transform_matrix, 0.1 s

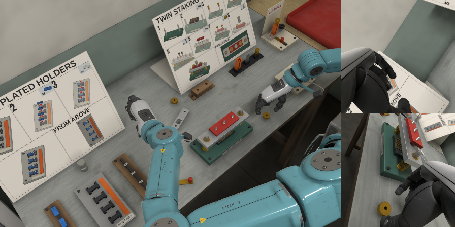R 376 -89 42, 0 0 -100, 49 87 0, 30, tips 15 15 124, 15 78 125, 7 43 74. L 565 330 173, 53 10 -84, -83 24 -50, 27, tips 16 -18 106, 16 -76 108, 6 -43 74. Base. Camera 29 614 1006, 46 -37 -81, -64 -77 -2
right matrix: -0.869 0.494 0.001 0.376 0.494 0.869 -0.003 -0.089 -0.002 -0.002 -1.000 0.042; gripper: 0.030; thumb: 0.015 0.015 0.124; index: 0.015 0.078 0.125; middle: 0.007 0.043 0.074
left matrix: -0.155 -0.831 0.534 0.565 -0.964 0.245 0.100 0.330 -0.214 -0.500 -0.839 0.173; gripper: 0.027; thumb: 0.016 -0.018 0.106; index: 0.016 -0.076 0.108; middle: 0.006 -0.043 0.074
base: 0.000 0.000 0.000

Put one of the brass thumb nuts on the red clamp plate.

right matrix: -0.870 0.493 0.002 0.376 0.493 0.870 -0.002 -0.089 -0.003 -0.001 -1.000 0.042; thumb: 0.015 0.016 0.124; index: 0.015 0.077 0.125; middle: 0.007 0.044 0.074
left matrix: -0.153 -0.830 0.536 0.565 -0.965 0.243 0.101 0.330 -0.214 -0.502 -0.838 0.173; thumb: 0.016 -0.018 0.107; index: 0.016 -0.077 0.108; middle: 0.006 -0.043 0.075
